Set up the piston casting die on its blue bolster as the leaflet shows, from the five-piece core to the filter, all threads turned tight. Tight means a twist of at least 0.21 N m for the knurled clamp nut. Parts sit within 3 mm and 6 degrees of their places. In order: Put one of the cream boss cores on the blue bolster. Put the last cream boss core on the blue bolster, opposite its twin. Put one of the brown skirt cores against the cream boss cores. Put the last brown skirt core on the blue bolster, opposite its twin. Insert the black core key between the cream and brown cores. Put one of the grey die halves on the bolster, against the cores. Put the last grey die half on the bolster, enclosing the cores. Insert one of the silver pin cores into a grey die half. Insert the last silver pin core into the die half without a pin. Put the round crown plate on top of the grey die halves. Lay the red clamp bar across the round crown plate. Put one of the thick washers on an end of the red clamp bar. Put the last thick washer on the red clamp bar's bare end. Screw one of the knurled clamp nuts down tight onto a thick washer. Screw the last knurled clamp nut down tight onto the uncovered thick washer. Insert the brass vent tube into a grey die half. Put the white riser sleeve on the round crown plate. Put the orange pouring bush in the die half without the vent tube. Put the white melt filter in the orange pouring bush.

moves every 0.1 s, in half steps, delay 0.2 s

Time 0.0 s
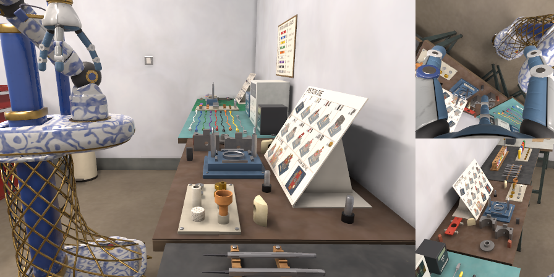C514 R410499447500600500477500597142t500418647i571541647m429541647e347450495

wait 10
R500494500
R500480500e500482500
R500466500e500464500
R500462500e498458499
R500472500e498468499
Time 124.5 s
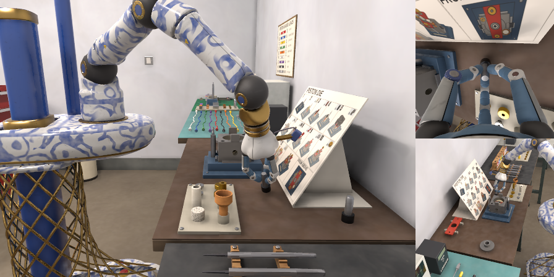C514 R538570433527586543454551427011t500488647i512507646m487508647e465468438

R487514478519500487500
R489516482512500492500
R489518485510500495500
R491518489505500497500
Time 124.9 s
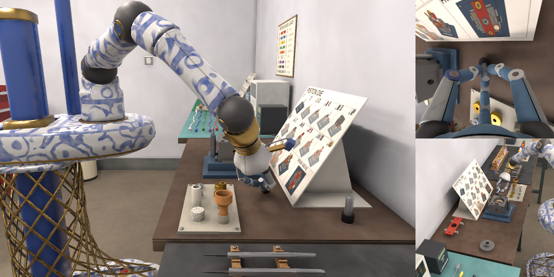C514 R536571429535576555460565436011t500488646i512507646m487508647e459477429

R494520492504500498500
R495516496504500498500
R498514499t500505498i488494493
hold
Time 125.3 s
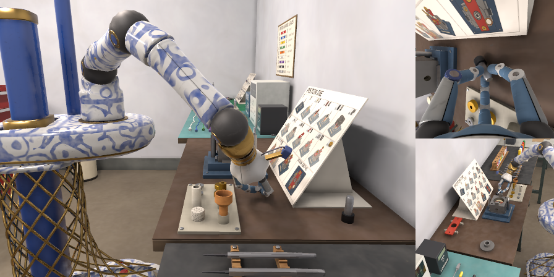C514 R535574426537572559462569439011t500490645i512508646m487508648e458482426

hold
R502506504t500503500i488494494m514492492
hold
Rt500502500i491495495m511494494
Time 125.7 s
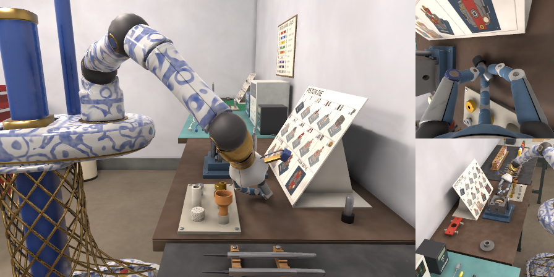C514 R535574426537572559462570439010t500491644i512508646m486509648e458483426

R502502504t500500499i497498498m504498498
R500500503t500499500i500500499m499500500
Rt500498500i501501500m499500500
R502500501t500497501i501501500m499501500
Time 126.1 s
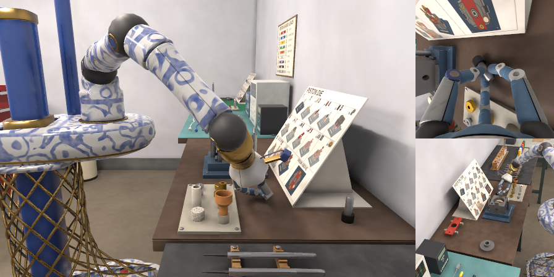C514 R535574426537572559462570439012t500491644i514508647m485509648e458483426

R502498501t500497500i502501500m499501499
R502496501499500502500t500493501i505503500m496503499
R502490504489500506500t500487501i509505500m492504499
R505486510478500513500t500485502i509505500m491504499
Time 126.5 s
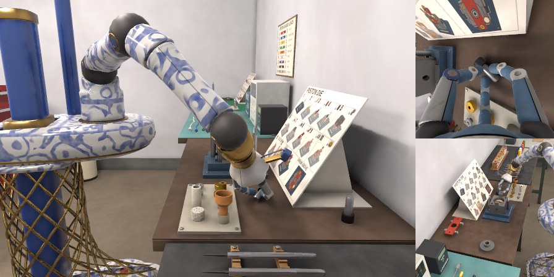C514 R535574426537572559462569439018t500487644i516510647m483511647e458482427

R507486514469500521500
R508488515462500525500
R511490515459500526500t500498500
R511490518458500527500i501500500
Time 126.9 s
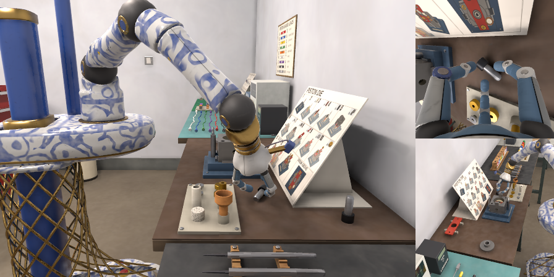C514 R536573428526587543454550427040t500472646i524515647m475514646e464470436

R511494518458500527500t500499500
R511496518456500526500
R511498518462500523500
R511498518470500519500
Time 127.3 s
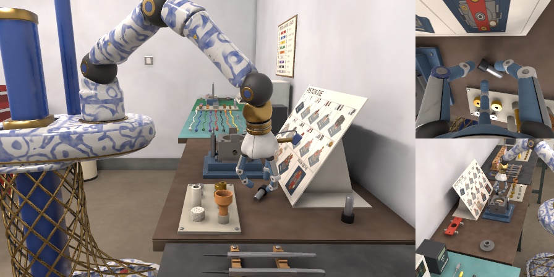C514 R537572431509598515447517417042t500471646i525515647m474515646e476462454

R508500512482500511500
hold
hold
hold
